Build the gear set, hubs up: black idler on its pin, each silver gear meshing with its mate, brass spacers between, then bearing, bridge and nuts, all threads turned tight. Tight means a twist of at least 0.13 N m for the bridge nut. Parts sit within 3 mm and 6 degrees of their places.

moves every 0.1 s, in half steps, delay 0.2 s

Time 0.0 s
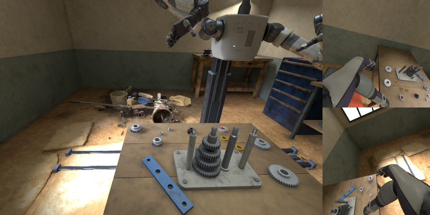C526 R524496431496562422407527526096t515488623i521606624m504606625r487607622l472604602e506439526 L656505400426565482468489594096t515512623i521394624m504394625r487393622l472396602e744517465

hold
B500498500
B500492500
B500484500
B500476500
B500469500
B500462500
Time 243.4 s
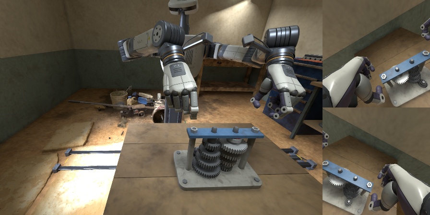C526 R521542335523597501506500400028t515517607i517577608m506544573r490540562l478540557e467510427 L576541338479598500500500600029t517483607i516423607m506457573r490461563l479462557e619513435

R424476568500468500500r500500502e403502541 L567476574500528500500r500499501
R430478562502472499500r500500502l500500501e423502537 L561478568502526499500r500499501l500499501
R440482553502476499500e441504532 L552480558502522501500
R455484540502480499500e456502527 L542486544502516501500l500500501
R474492524502486499500 L524492526502510499500
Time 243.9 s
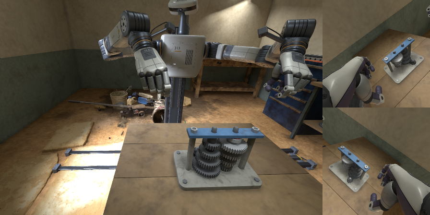C526 R503535352522597507532499405028t516517607i517577608m506543574r490540566l479539559e442511436 L592535356480598504523500597029t516483607i516423608m506457574r490460565l479461559e643514446

R488496510 L511496509
hold
hold
L500500500
hold
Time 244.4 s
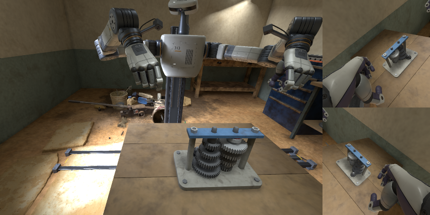C526 R498533356522597509539500408028t516517607i517577608m506543574r490540566l478539559e435512440 L597533361480598506529500596029t516483607i516423608m506457574r490460566l479461559e649514450

hold
hold
hold
hold
hold
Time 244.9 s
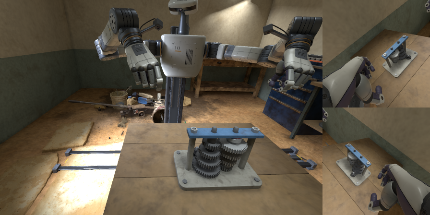C526 R498533356522597509539500408028t516517607i516577608m506543574r490540566l478539559e435512440 L597533361480598506529500596029t516483607i516423608m506457574r490460566l479461559e649514450

hold
hold
hold
hold
hold
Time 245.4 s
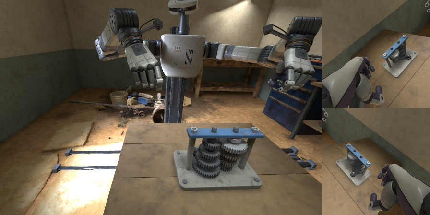C526 R498533356522597509539500408028t516517607i516577608m506543574r490540566l478539559e436512440 L597533361480598506529500596029t516483607i516423608m506457574r490460566l479461559e649514450

done
